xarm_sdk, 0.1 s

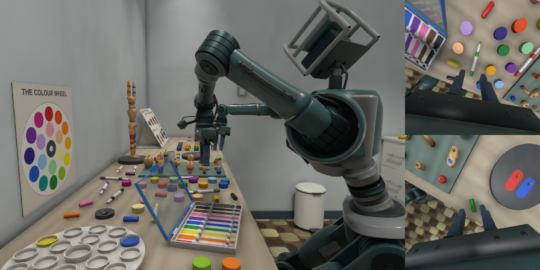R 586 -399 72, 5 17 -98, 95 -32 -1, 34. L 424 113 119, -1 0 -100, 64 -77 -1, 34. Base. Camera 34 937 331, 43 -89 -13, -90 -44 1
right.set_servo_cartesian([586.4, -399.2, 71.9, -179.4, -10.2, 71.2])
right.set_gripper_position(260)
left.set_servo_cartesian([423.8, 112.9, 119.1, -179.4, 0.4, 39.9])
left.set_gripper_position(265)
base.move(0.0, 0.0, 0.0)

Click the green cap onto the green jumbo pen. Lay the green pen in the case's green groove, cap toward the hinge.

right.set_servo_cartesian([585.8, -399.9, 68.8, -179.4, -10.2, 71.2])
left.set_servo_cartesian([424.6, 112.3, 110.1, -179.4, 0.4, 39.9])
base.move(-0.1, 0.1, 0.0)
